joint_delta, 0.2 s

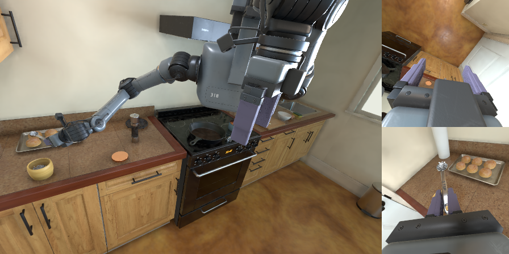R joints -32 56 13 93 21 -83 -93, 278 -779 1136, -13 -86 -49, -99 15 -1, 16. L joints 145 -12 -146 64 -44 76 -129, 558 1 1526, 0 -1 -100, 86 -51 1, 94. Torso joints 676. Base. Camera 871 -86 1669, -88 -8 -47, -16 98 13

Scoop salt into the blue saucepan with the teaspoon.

R442489606547487478456484 L500499499499500501500500
